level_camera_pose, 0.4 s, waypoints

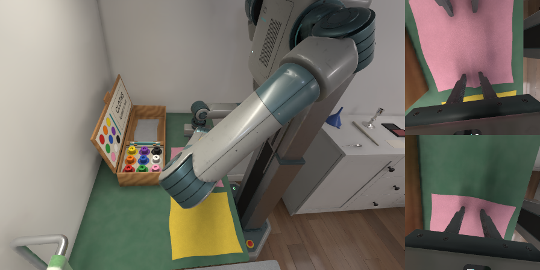R 49 753 744, 0 100 0, 100 0 9, 46. L 64 753 569, 0 100 0, 100 0 9, 37. Camera 1546, 8 65 76, 99 -12 0
R512688436500600500600500509046 L516688392500600500600500509037

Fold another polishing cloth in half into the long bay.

R512689436500600500600500509046 L516689392500600500600500509049
